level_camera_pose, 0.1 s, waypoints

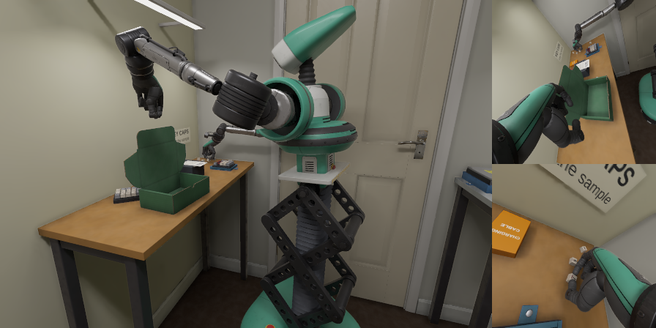R -227 371 1493, 0 100 -1, -76 0 65, 4, tips 18 32 107, 18 58 108, 7 44 70, -10 40 62, -21 40 56. L -268 66 766, -1 100 0, 12 1 -99, 16, tips 17 -25 107, 17 -69 108, 7 -43 74, -10 -40 66, -21 -39 60. Base. Camera 392, 0 26 97, 100 0 0
R443593623500600499424500565004t500500500i500500500m500500500r500500500l500500500 L433516441499600500512501401016t500500500i500500500m500500500r500500500l500500500 B500500500

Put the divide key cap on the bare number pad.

R446587621500600499407500538000t500504497i501493497m500500497r500500497l500500499 L433516441499600501511501401016i499500500r500501499l500500499
